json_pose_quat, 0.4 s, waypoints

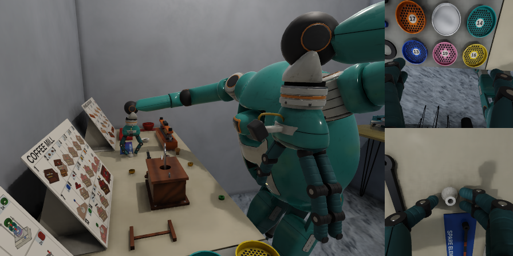R 531 -514 29, 5 0 -100, 100 0 5, 32, tips 0 -25 145, 12 24 146, -12 24 146. L 312 404 251, 0 0 -100, 0 -100 0, 126, tips 0 75 145, 12 -74 147, -12 -74 147. Base. Camera 553 665 442, -28 -93 -24, -96 29 2
{"right": {"position": [0.531, -0.514, 0.029], "rotation": [0.020, 0.706, 0.708, 0.017], "gripper": 0.032, "thumb": [0.000, -0.025, 0.145], "index": [0.012, 0.024, 0.146], "middle": [-0.012, 0.024, 0.146]}, "left": {"position": [0.312, 0.404, 0.251], "rotation": [0.002, -1.000, 0.000, -0.002], "gripper": 0.126, "thumb": [0.000, 0.075, 0.145], "index": [0.012, -0.074, 0.147], "middle": [-0.012, -0.074, 0.147]}, "base": [0.000, 0.000, 0.000]}

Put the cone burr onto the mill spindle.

{"right": {"rotation": [0.019, 0.709, 0.705, 0.018], "gripper": 0.026, "thumb": [0.000, -0.021, 0.145], "index": [0.012, 0.021, 0.146], "middle": [-0.012, 0.020, 0.146]}, "left": {"rotation": [0.000, -1.000, 0.000, 0.000]}}
